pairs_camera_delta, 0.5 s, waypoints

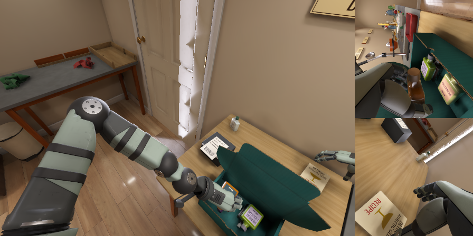R 611 201 587, -2 68 73, -60 -60 53, 81, tips 13 -11 103, 18 89 104, 3 90 105, -11 90 102. L 166 272 506, 45 28 85, -75 -40 53, 50, tips 13 -8 104, 18 -69 106, 4 -71 106, -10 -71 102. Base. Head 7 45. Camera 662, 0 -71 -71

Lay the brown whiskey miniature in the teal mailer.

R: position x=+0 y=+0 z=+0 thumb thumb_x=+0 thumb_y=+0 thumb_z=+0 index index_x=+0 index_y=+0 index_z=+0 middle middle_x=+0 middle_y=+0 middle_z=+0 ring ring_x=+0 ring_y=-1 ring_z=+0 | L: position x=+16 y=+11 z=+5 rotation rx=+6.1 ry=+2.8 rz=+5.9 grip=-15 thumb thumb_x=+0 thumb_y=-15 thumb_z=-1 index index_x=+0 index_y=+9 index_z=+0 middle middle_x=+0 middle_y=+5 middle_z=-1 ring ring_x=+1 ring_y=+2 ring_z=+0
